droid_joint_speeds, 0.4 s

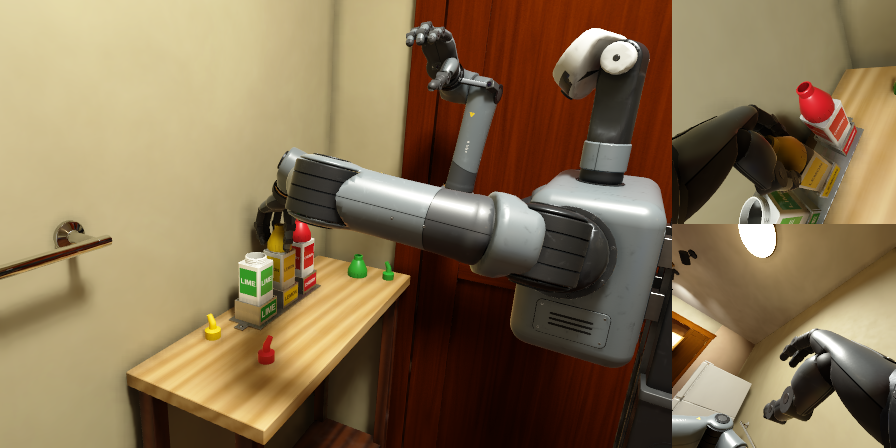R joints 55 13 18 133 92 -72 16, 368 -39 573, -4 95 -32, 12 32 94, 68, tips 17 4 124, 27 89 125, 6 89 125, -16 89 121. L joints 93 46 -87 90 73 -52 50, 686 9 160, 0 1 -100, -92 39 1, 50, tips 17 -14 124, 27 -81 125, 6 -81 125, -15 -73 121. Torso joints 614. Base. Camera 18 837 521, 50 -82 -28, -84 -54 4

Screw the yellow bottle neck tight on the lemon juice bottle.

[0.01, 0.00, 0.00, 0.00, 0.00, 0.00, 0.00, 0.28, 0.000, 0.000, 0.000, 0.000, 0.000, 0.000, 0.000, 0.000, 0.000, 0.000, 0.000, 0.000, -0.28, -0.20, 0.63, -0.65, 1.18, -0.22, -2.62, 0.64, 0.002, -0.017, -0.005, 0.000, 0.010, -0.002, 0.000, 0.000, -0.002, 0.000, 0.000, 0.000, -0.002, 0.000, 0.000, 0.000]
